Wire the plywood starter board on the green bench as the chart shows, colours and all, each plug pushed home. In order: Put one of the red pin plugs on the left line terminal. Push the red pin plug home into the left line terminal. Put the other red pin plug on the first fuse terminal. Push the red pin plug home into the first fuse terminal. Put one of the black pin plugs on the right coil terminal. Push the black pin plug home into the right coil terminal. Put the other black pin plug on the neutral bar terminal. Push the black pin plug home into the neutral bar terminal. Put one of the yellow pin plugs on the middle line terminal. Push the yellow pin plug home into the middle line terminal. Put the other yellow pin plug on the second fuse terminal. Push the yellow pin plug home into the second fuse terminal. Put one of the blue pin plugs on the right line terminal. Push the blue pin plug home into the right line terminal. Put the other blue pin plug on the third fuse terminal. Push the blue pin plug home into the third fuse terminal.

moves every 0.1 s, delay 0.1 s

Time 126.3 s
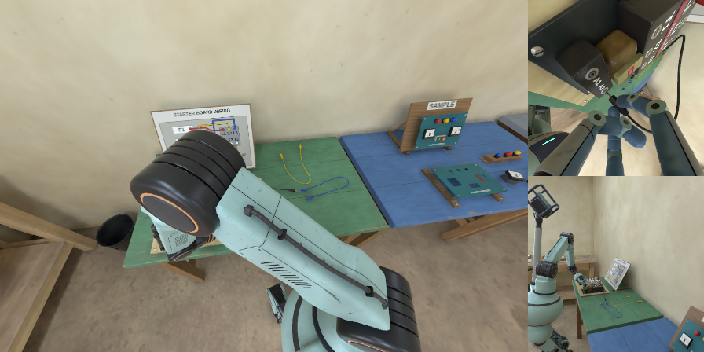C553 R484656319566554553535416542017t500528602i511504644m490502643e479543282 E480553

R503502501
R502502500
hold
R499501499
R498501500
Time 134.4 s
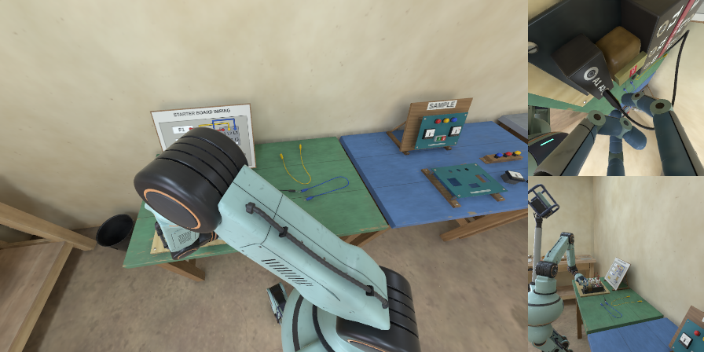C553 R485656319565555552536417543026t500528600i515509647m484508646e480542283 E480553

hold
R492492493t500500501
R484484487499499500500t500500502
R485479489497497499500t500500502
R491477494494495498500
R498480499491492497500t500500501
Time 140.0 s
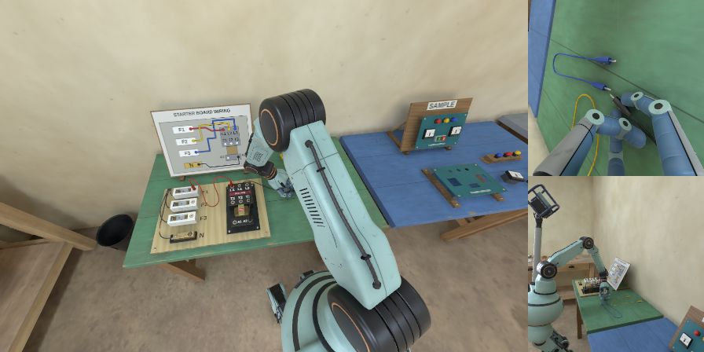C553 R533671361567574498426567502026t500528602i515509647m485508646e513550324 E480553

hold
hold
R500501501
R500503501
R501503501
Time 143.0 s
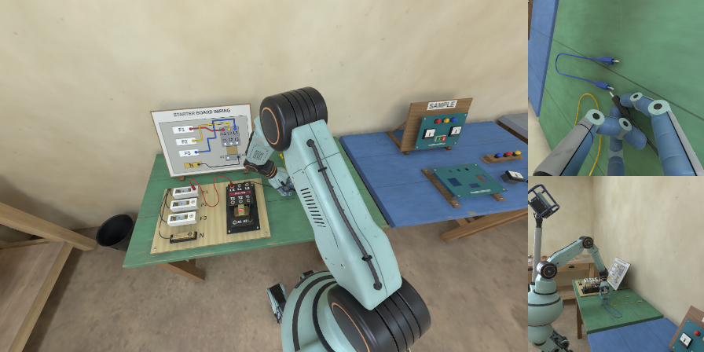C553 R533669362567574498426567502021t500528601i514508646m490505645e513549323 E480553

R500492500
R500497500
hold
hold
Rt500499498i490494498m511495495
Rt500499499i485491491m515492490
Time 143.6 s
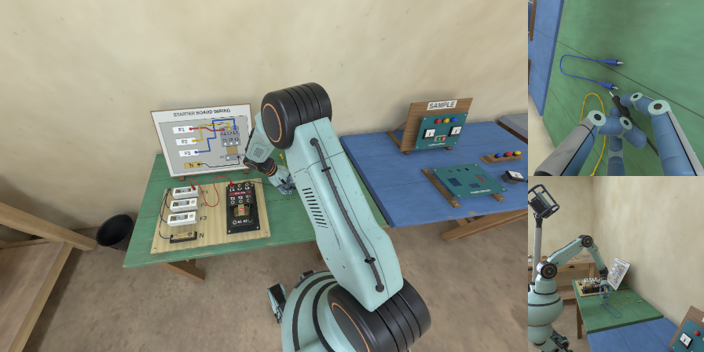C553 R533666362567574498426567502021t500529602i514508646m490505645e514546322 E480553

hold
Rt500500501i484495490m513497492
Ri485498492m512502495
hold
Rt500500501m512503496
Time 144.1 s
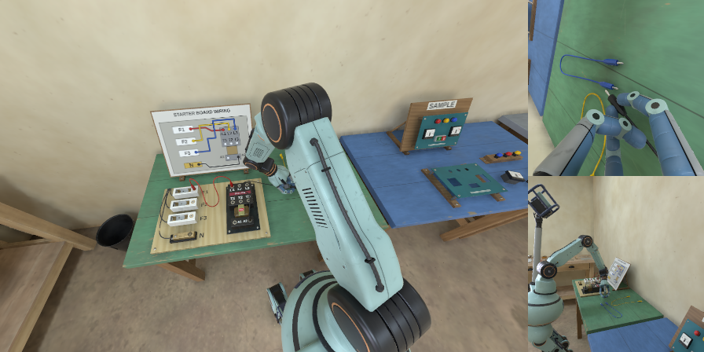C553 R533666362567574498426567502017t500528602i513503645m492498642e514546322 E480553

hold
hold
R497489498503502503500
R494477496506505506500
R489473493508507509500
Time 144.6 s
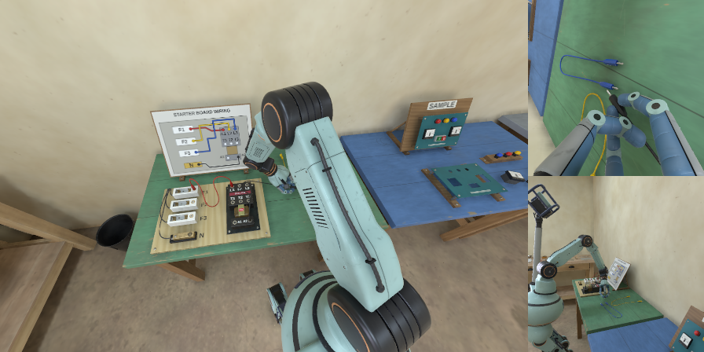C553 R533664361566575498425566504018t500528603i513504645m491499643e515544320 E480553

R484476490510509511500
R478477488510509512500
R475478486510509512500
R470479483510509512500
R466481480510509512500
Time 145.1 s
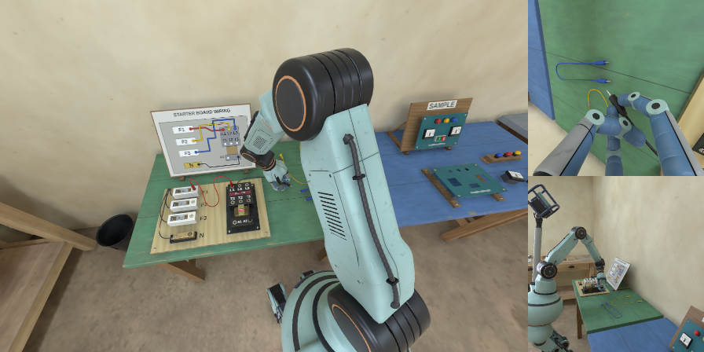C553 R523651356550587505416547526018t500528603i513504645m491499643e519528307 E480553

R463482479509509512500
R461483478509509512500
R458485476510509512500
R457487475510509512500
R457489475509509512500
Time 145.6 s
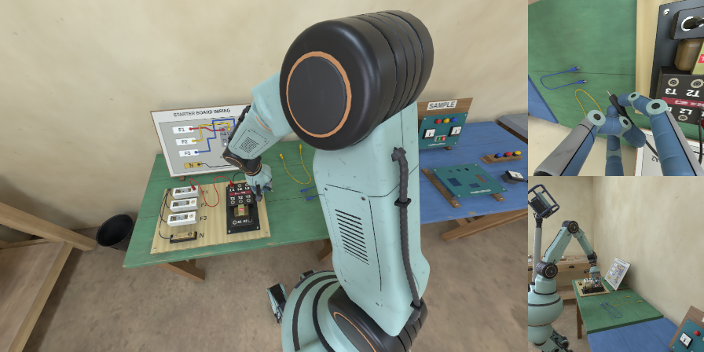C553 R501642344531594516414520548018t500528603i513504645m491499643e520517292 E480553

R457491476508508511500
R457492476508508511500
R458493476509508511500
R459495476509508511500
R461497477508507510500
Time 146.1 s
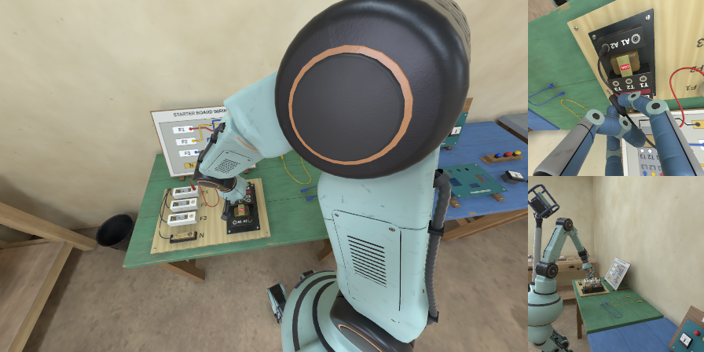C553 R478637331515594529422493562018t500528603i513504645m491499643e518513282 E480553

R463498479507507510500
R465499480508507510500
R466501481508507510500
R468502482507507509500
R469503482508507509500
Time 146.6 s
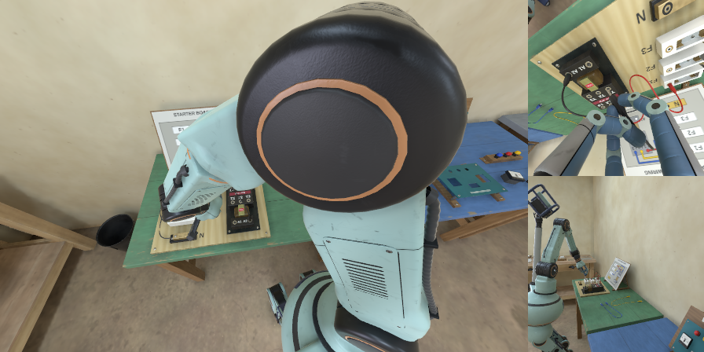C553 R457636320503590543434470569018t500528603i513504645m491499643e511514276 E480553

R470505483508507510500
R471506483508507510500
R474508484508507510500
R476510485509507510500
R477512487510508511500
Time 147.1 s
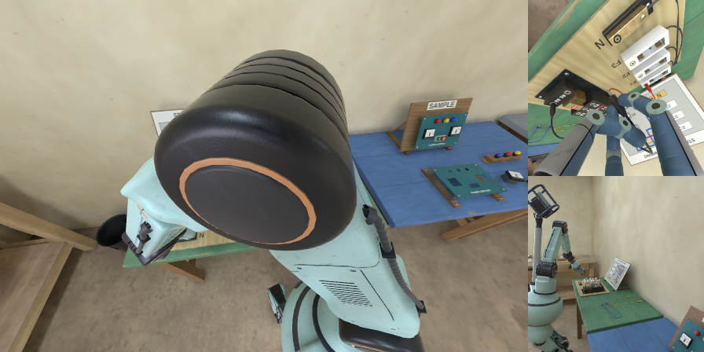C553 R441638311495583556451449571018t500528603i513504645m491499643e500519271 E480553

R481515489510508511500
R485517491509508511500
R489518493507506509500
R494518495505504506500
R498511498503502504500
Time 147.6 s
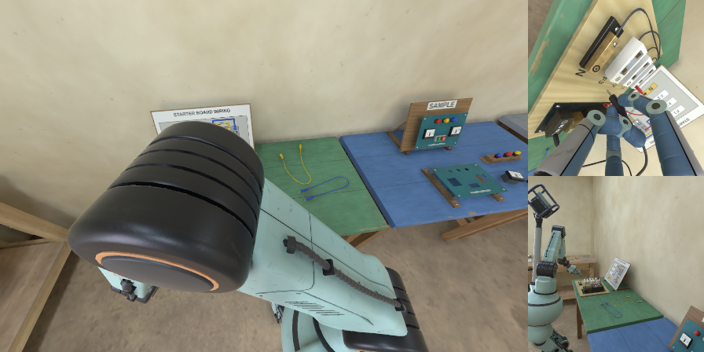C553 R431647306489570571473429565018t500528603i513505645m491499643e484531265 E480553

R499504500
hold
hold
R498510495502500498500
R496519492503500496500
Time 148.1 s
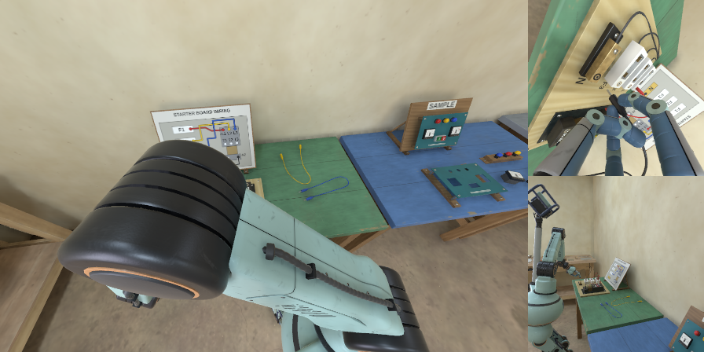C553 R430649306488568572476427564018t500528603i513505645m491499643e483532265 E480553

R496519496503500496500
R500514503
R502507504501500499500
hold
R500500500
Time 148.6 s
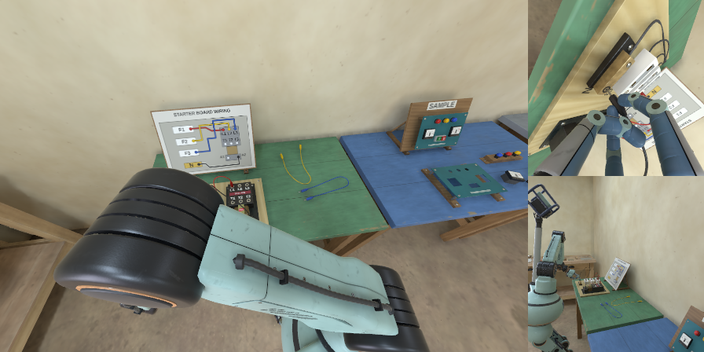C553 R430657305492565575472426561018t500528603i513505645m491499643e476539264 E480553

hold
hold
R500501502
R501503504
R501503505
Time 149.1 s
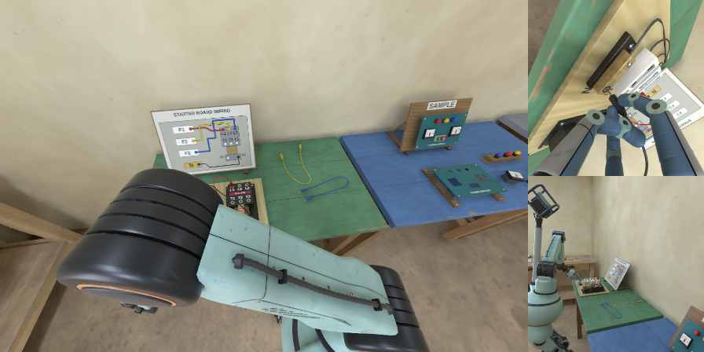C553 R430657305492565575472426561018t500528603i513505645m491499643e476539264 E480553

R501502504499500500500
R501502502
R501502500
R500502498
R499501498
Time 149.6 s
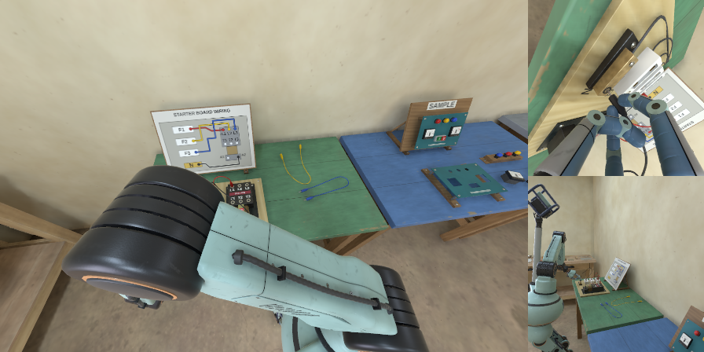C553 R430658306492566575472426562018t500528603i512505645m491499643e476540265 E480553

R499501499
hold
R500501501
hold
hold
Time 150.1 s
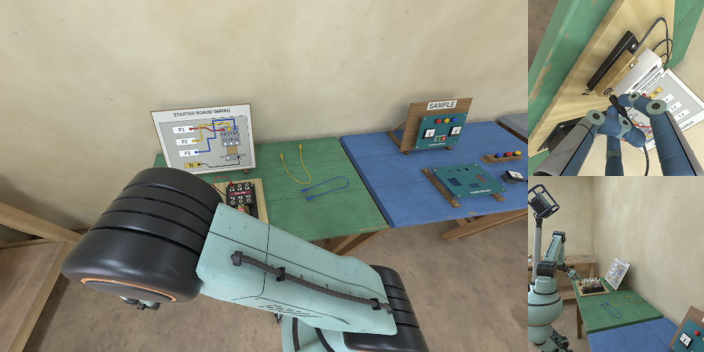C553 R430659306492566575472426562018t500528603i512505645m491500643e475540265 E480553

hold
hold
hold
hold
R500503500500500502500
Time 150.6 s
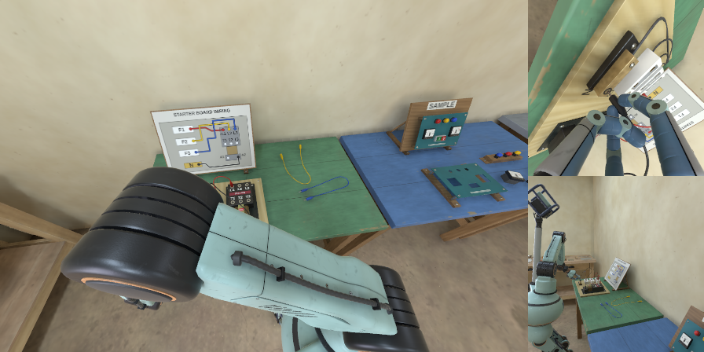C553 R430659306492566575472426562018t500528603i512505645m491500643e475540265 E480553

R500505500500500503500
R500506500
R500506500
R500505500
R500505501
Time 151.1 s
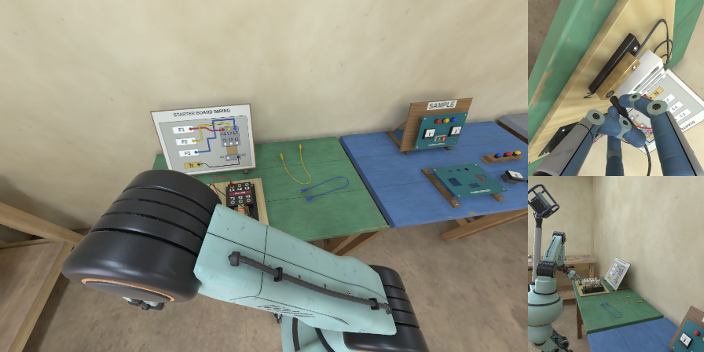C553 R430660306490566575474426562018t500528603i512507645m491501643e475541265 E480553

hold
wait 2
Rt500500498i506503500m493504499
Ri508504499
Rt500500499m493504499
Rm491505500
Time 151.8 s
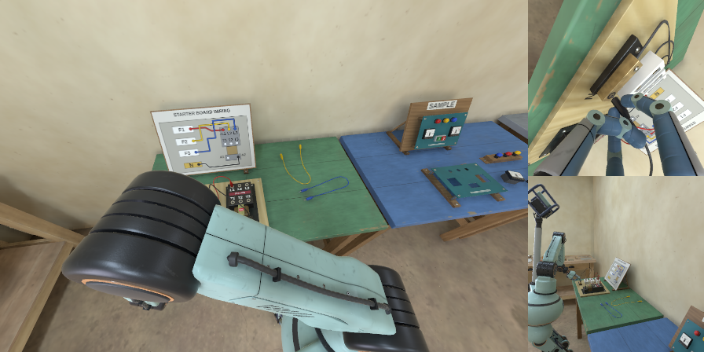C553 R430661306490566575474426562023t500528601i515509645m488504642e474542265 E480553

Rt500500501i499499501m497504502
Rt500500501i497498502m500502503
Rt500500501i496497502m504500502
Rm503500502
Rm502500502
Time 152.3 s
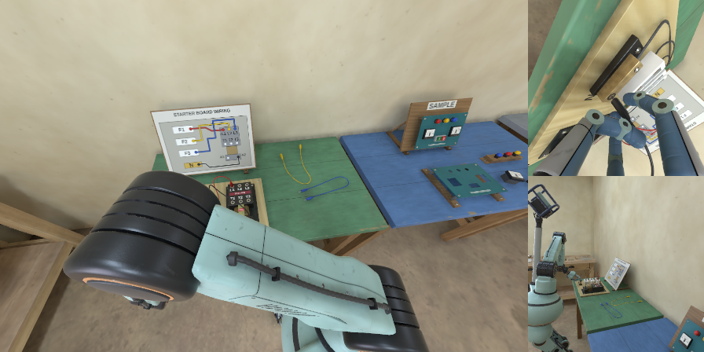C553 R430661306490566575474426562029t500528602i517510646m483508645e474542265 E480553

hold
hold
R500495499
R499491498
R499489498
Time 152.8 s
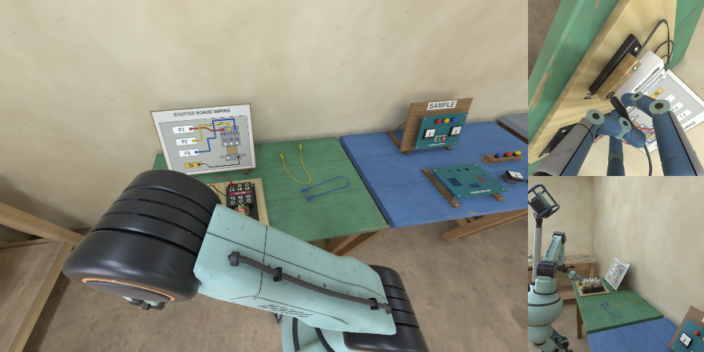C553 R430659306490566575474426562026t500528602i515509646m485508647e475540265 E480553

R500490498
R500494499
hold
R499501500
hold
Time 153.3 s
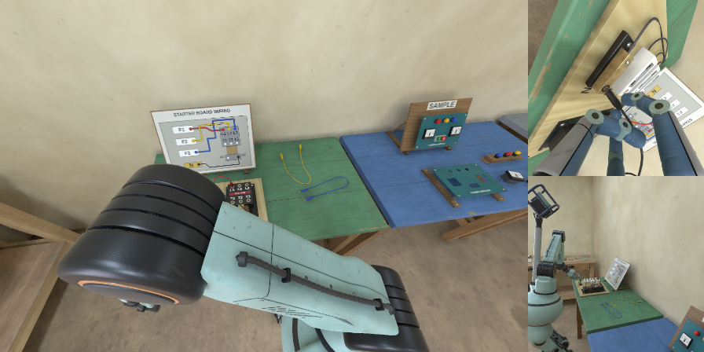C553 R430657305490566575474426562026t500528602i515509646m485508647e477538264 E480553

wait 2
Ri487493495m513493494
Ri484491491m516491491
Ri484491490m516491490
Ri484492490m516493490
Ri483494490
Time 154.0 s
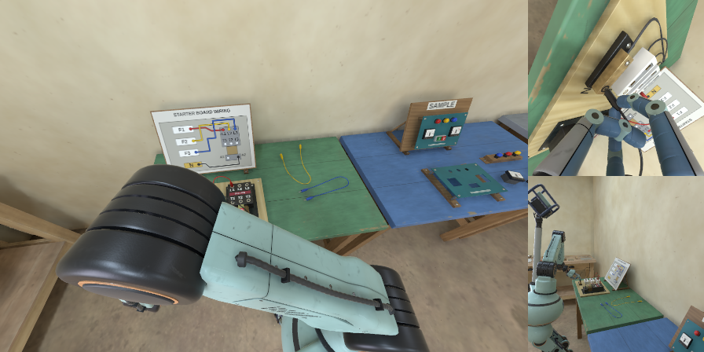C553 R430657305490566575474426562017t500528602i510504644m489503644e477538264 E480553

Ri483496489m516495490
hold
Ri483496490
hold
R501501499
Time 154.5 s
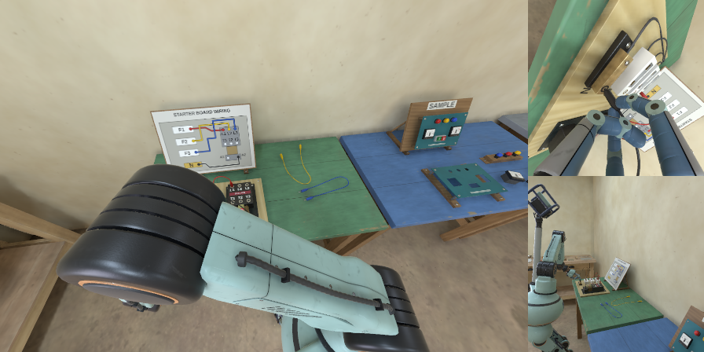C553 R430656305490566575474426562016t500528602i509503643m490502643e477538264 E480553

hold
hold
R500503500
R499506501
R500508501
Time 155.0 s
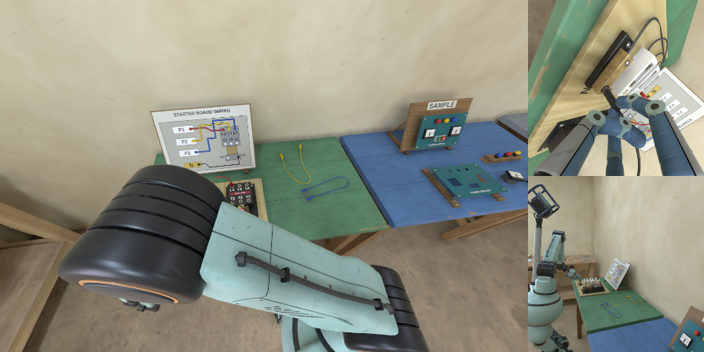C553 R430657306490566575474426562017t500528602i509503643m489503643e476539265 E480553

R500510501
R500511500
R500511500
hold
R501507500
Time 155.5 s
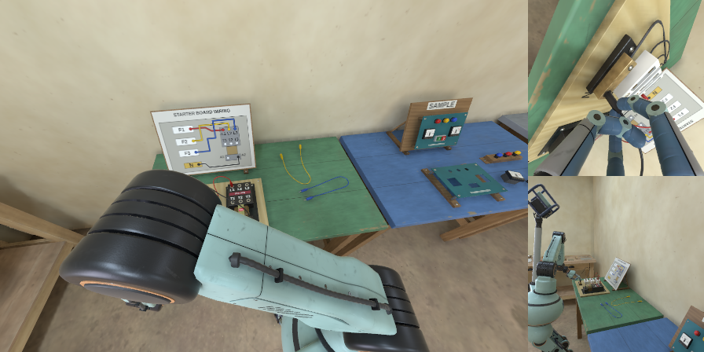C553 R429659306490565575475425561018t500528602i508506643m488506644e475541265 E480553

hold
hold
R501504500
R501502500
R501501501
R501499500
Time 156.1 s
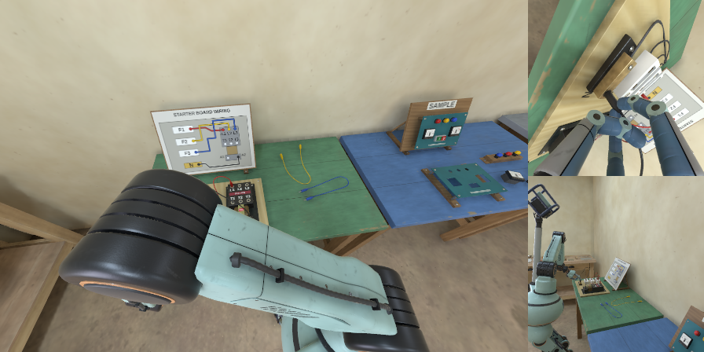C553 R429659306490565575474425562018t500528602i508506643m488505644e475540265 E480553

R501498500
R500498499
R500498499
hold
hold
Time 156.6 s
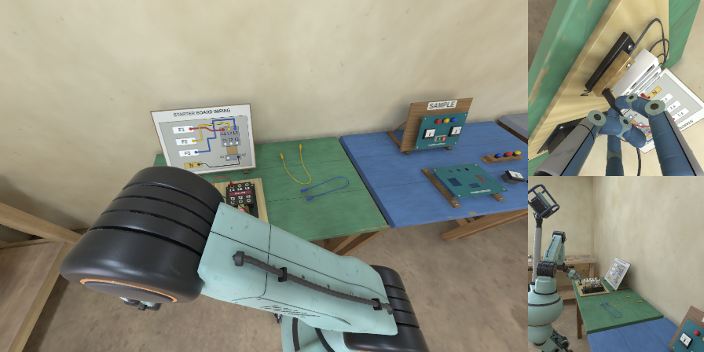C553 R430658306490566575474426562016t500528602i509502643m489502643e476539265 E480553

Rt500500498i498501498m502501498
Ri507504499m493504499
Ri507505499
Rt500500501i507504499m493504499
Ri506504501m494505501
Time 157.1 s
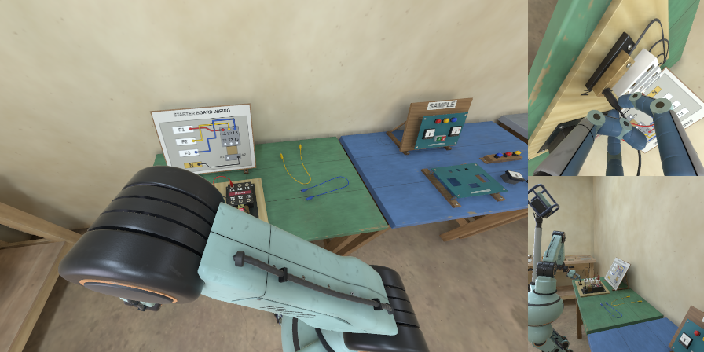C553 R430658306490566575474426562024t500528600i514506642m484505642e476539265 E480553

Rt500500502i502502504m499503504
Ri498501503m503501503
Rm505500502
Ri497500502m503500502
hold
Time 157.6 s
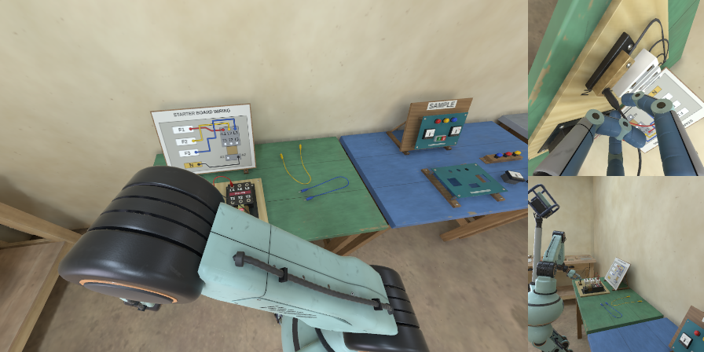C553 R430658306490566575474426562026t500528602i515508645m484508645e476539265 E480553

Rm501500501
Rm501500500
R501499498
R502492489500497500500
R503483480500495500500
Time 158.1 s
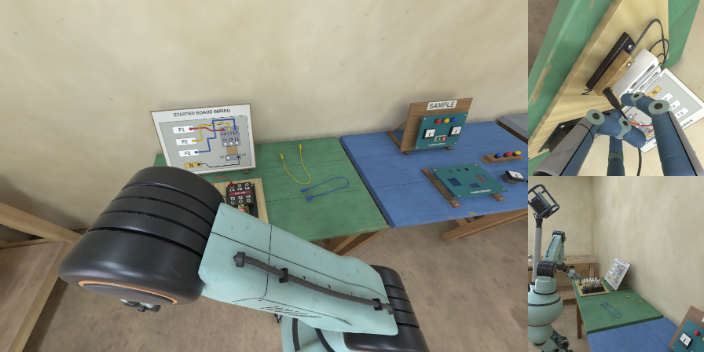C553 R430656303488566574473426561026t500528603i515508647m485508646e477538263 E480553

R505472482499494500500
R505464490498492498500
R505464499497490494500
R506469505497488490500
R508473510497487488500
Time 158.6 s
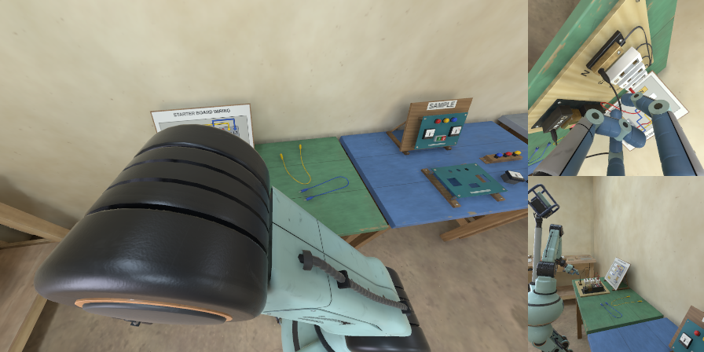C553 R432641299482569570460430559026t500528603i515508647m485508646e488526262 E480553

R510474512497487488500
R512475514497486489500
R514477516497486489500
R516479517497486489500
R516480519498486490500
